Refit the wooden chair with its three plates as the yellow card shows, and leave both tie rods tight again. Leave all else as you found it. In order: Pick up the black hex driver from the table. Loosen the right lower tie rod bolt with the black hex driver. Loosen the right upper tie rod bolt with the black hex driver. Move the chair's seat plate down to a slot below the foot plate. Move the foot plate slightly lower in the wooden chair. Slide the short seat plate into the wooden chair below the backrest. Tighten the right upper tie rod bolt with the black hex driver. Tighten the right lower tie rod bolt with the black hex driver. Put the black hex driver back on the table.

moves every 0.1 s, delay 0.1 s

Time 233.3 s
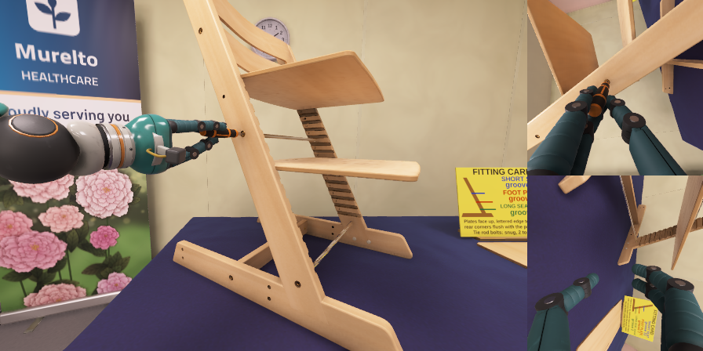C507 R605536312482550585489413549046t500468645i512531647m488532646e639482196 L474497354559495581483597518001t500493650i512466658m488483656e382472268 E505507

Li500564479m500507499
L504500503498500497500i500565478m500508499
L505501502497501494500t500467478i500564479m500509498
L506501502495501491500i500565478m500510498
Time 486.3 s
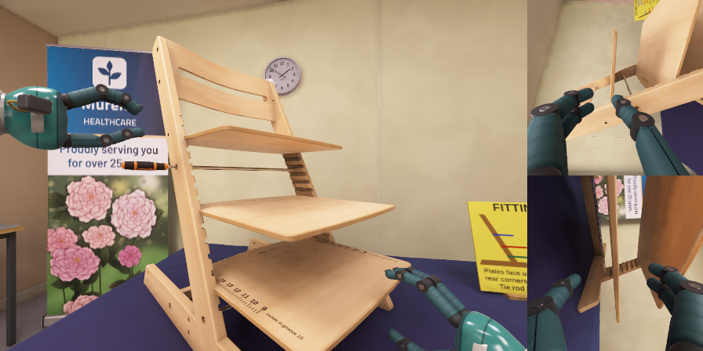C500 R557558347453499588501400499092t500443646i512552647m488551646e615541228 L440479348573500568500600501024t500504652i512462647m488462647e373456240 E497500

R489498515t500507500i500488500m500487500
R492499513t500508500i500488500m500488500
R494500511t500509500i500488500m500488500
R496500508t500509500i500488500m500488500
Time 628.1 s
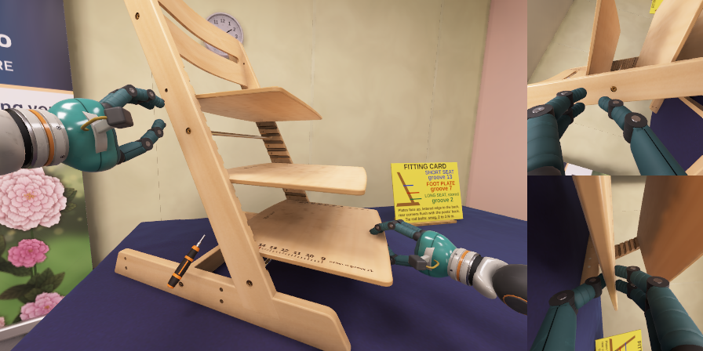C508 R568554376448499585502400499003t500485645i512505645m488505645e610517262 L456494343537491593523597500018t500485644i512453647m488449647e387452255 E496508

hold
hold
hold
hold
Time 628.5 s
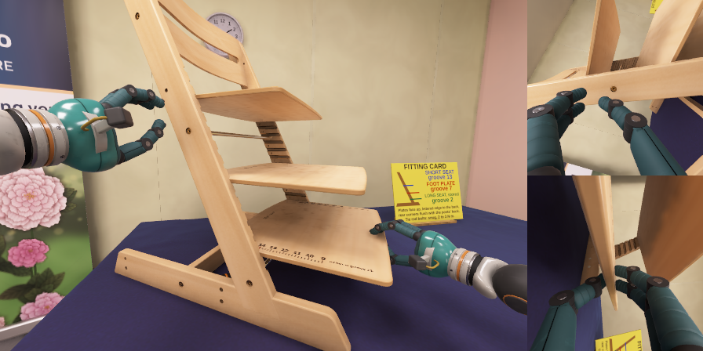C508 R568554376448499585502400499003t500485645i512505645m488505645e610517262 L456494343537491593523597500018t500485644i512453647m488449647e387452255 E496508

hold
hold
hold
hold
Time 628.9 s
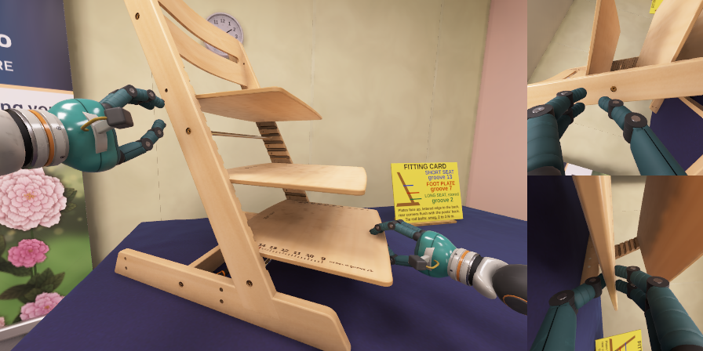C508 R568554376448499585502400499003t500485645i512505645m488505645e610517262 L456494343537491593523597500018t500485644i512453647m488449647e387452255 E496508

hold
Rt500518492i500486493m500486493
Rt500502500i500499500m500498500
Rt500499500i500501500m500501500
Rt500498500i500503500m500503500
Rt500497499i500504499m500504499
Rt500493500i500511500m500511500
Rt500483500i500520501m500520501
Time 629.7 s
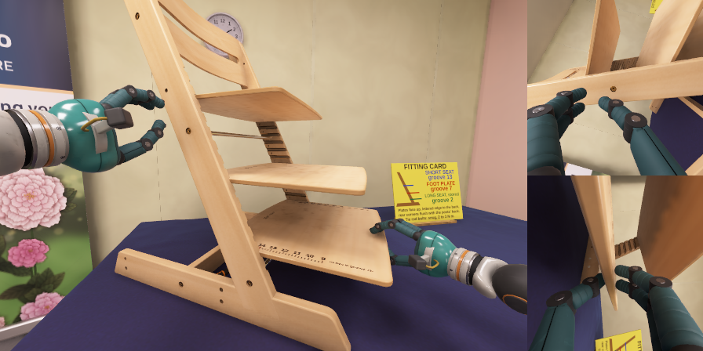C508 R568554376448499585502400499011t500481645i512508645m488508645e610517262 L456494343537491593524597500018t500485644i512453647m488449647e387452255 E496508

Rt500488500
Rt500494501
Rt500502500
hold
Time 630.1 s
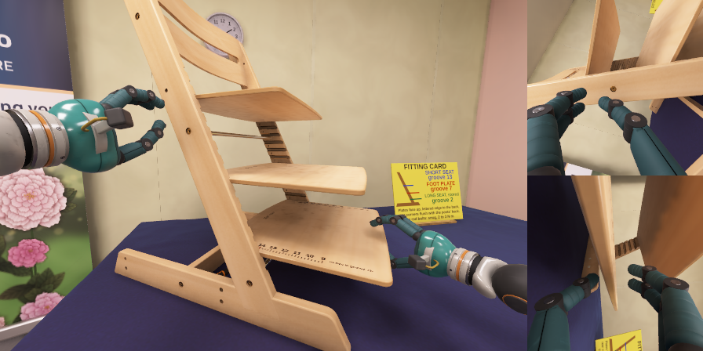C508 R568554376448499585502400499041t500468645i512527647m488527647e610517262 L456494343537491593523597500018t500485644i512453647m488449647e387452255 E496508

hold
L500500500
hold
hold
R500499499
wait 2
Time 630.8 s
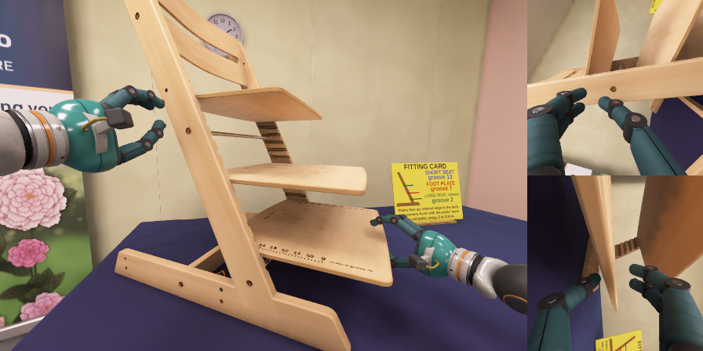C508 R568554376448499585502400500040t500471645i512528647m488528647e610517262 L456494343537491593524597500018t500485644i512453647m488449647e387452255 E496508

R500500500
hold
Le497504499
Le490513496
Le486521493
Le486523492
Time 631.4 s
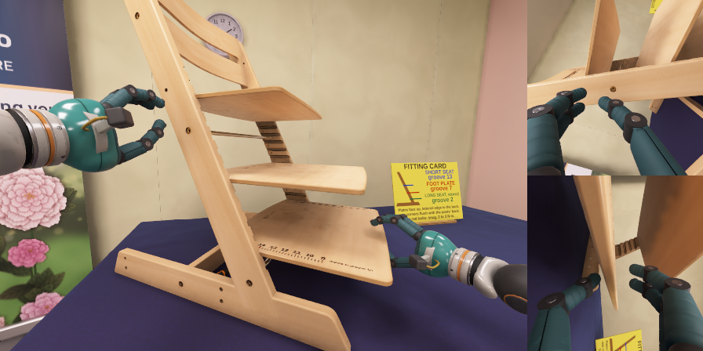C508 R568554376448499585502400500040t500471645i512528647m488528647e610517262 L456494343537491593523597500018t500485644i512453647m488449647e385454255 E496508

L499499500e488523492
Le489524493
Le490523493
Le491523493
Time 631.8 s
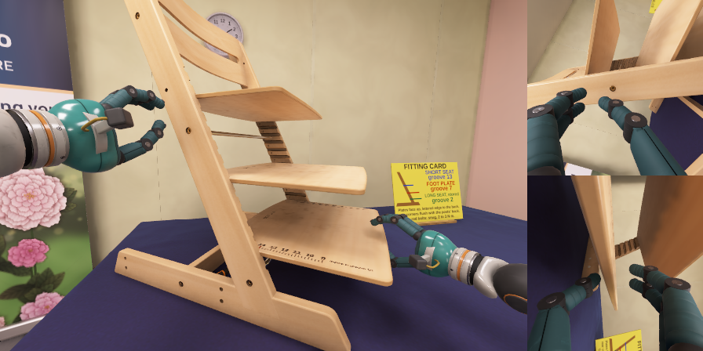C508 R568554376448499585502400499040t500471645i512528647m488528647e610517262 L456494343537491593523597500018t500485644i512453647m488449647e380465251 E496508

Le492524493
L500500500e494524493
Le495524493
Le496524494
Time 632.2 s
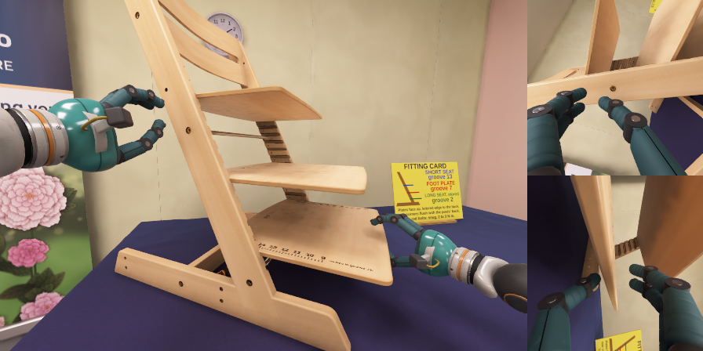C508 R568554376448499585502400499040t500471645i512528647m488528647e610517262 L456494343537491593524597500018t500485644i512453647m488449647e376475248 E496508

Le496525494
L500501500e497525494
L500499500500500500500e499525493
L500500500e500526493
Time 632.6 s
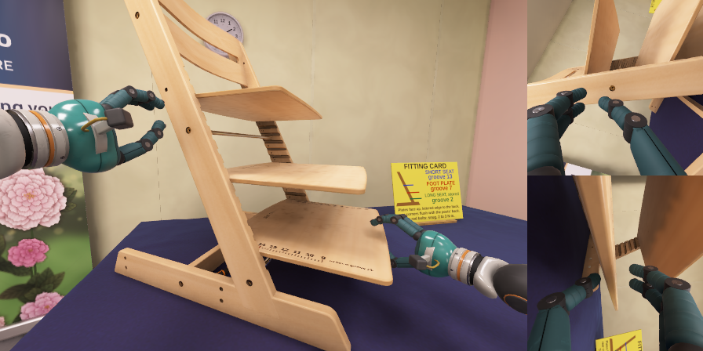C508 R568554376448499585502400500040t500471645i512528647m488528647e611517262 L456494343537491592524597500018t500485644i512453647m488449647e375485246 E496508

Le501526494
R500502498t500492500i500508500m500508500 L499502498e500520494
R503500495t500490500i500510500m500510500 L498500495e498506495
R507499490 L496499490e495496493
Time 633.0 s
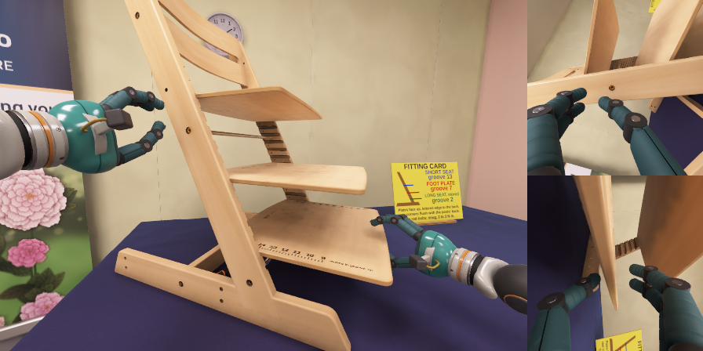C508 R568554376448499585502400500042t500470645i512529647m488529647e611517262 L456494343537491593523597500018t500485644i512453647m488449647e375495243 E496508

R510500484 L493500485
R513500478 L491500479
R516498474 L489501474
R516496473i500501500m500501500 L488503470
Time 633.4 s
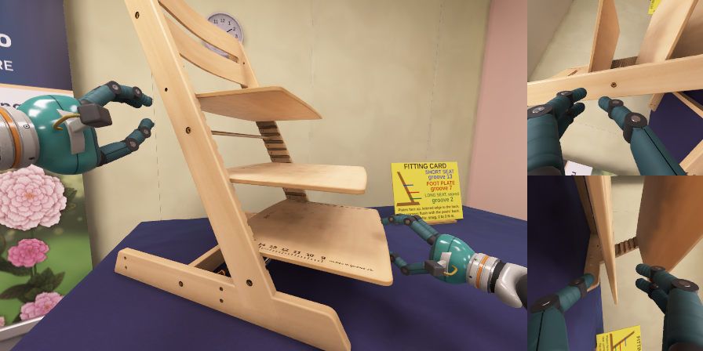C508 R572553369448499585502400500059t500461645i512537647m488537647e617517256 L453494336537491593523597500018t500485644i512453647m488449647e371493238 E496508

R515492474e521488478 L488506465
R514488476 L488510461
R513483477 L489513459
R512483479 L490514460e490496466
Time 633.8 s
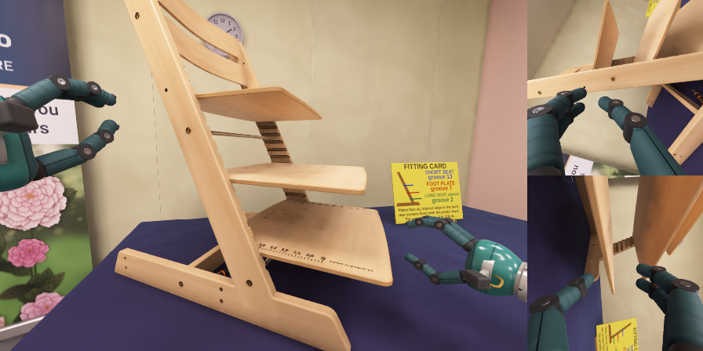C508 R579550358448499585502400500059t500461645i512538647m488538647e626512246 L448497321537491593524597500018t500485644i512453647m488449647e365490225 E496508

R510484483 L491512464e492498468
R507487487 L497512472499501500500e497517469
R505492491 L506512483498502501500e505552467
R503493495 L501507489499501500500e517577456
